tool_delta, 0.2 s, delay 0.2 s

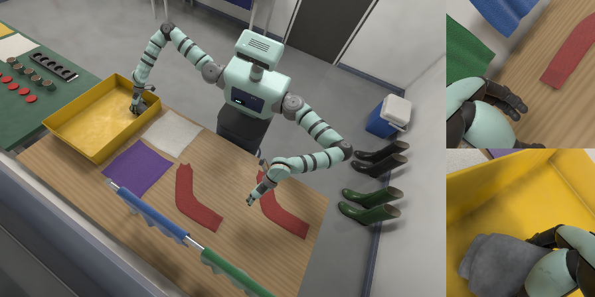R -411 1001 870, 8 99 11, -53 14 -84, 78, tips 13 -6 105, 18 85 105, 3 84 105. L 221 880 290, 0 100 0, 67 0 74, 40, tips 13 -13 104, 18 -66 106, 3 -66 106. Base. Camera 1832, 8 85 52, 100 -10 0

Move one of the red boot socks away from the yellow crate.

R500500495500500500502t500499500i500501500m500502500 Lt500501500i500501500m500500500 B500500500
